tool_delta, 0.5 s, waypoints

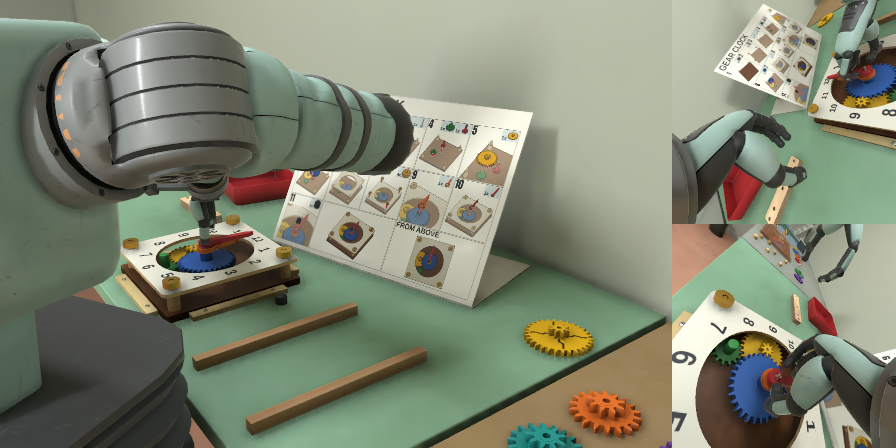R -219 395 978, 0 100 0, -13 0 99, 15, tips 14 20 91, 14 59 92, 6 37 62. L -323 309 1160, 1 100 0, -99 1 -11, 40, tips 13 -13 104, 20 -66 105, 5 -65 105. Base. Camera 461, -1 36 93, 100 2 0

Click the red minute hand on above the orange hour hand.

R500500501500500500490t501507500i501492500m500500500 L500499500499500499499t500500500i500500500m500500500 B500501500
